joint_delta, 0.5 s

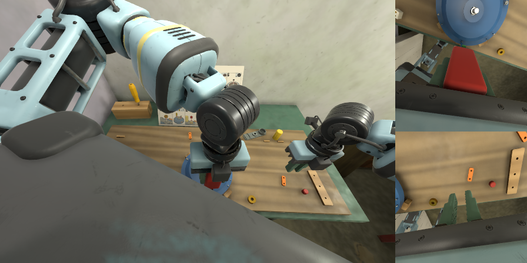R joints 102 37 -95 108 -92 85 -138, 435 -146 148, -1 0 -100, 48 -87 -1, 17. L joints 125 24 -103 134 106 -73 136, 255 66 221, -6 0 -100, 52 -85 -3, 42. Torso joints 493. Base. Camera 113 35 572, 57 30 -77, 46 -89 0

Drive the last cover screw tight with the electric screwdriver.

R500499500498500500499500 L525521544426569439404490 B500500500
